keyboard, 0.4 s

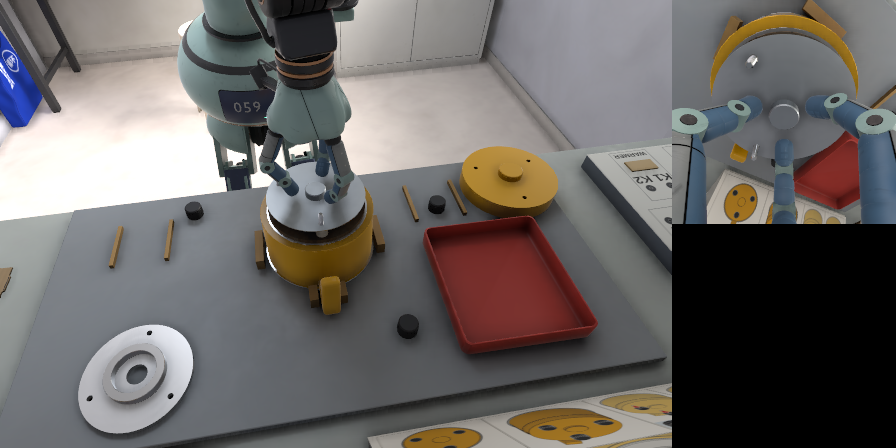R -37 375 412, 0 100 -1, 97 0 23, 43, tips 0 -29 147, 25 15 147, -26 15 147. Base. Camera 518, -2 74 67, 100 2 0

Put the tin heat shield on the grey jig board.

> f5
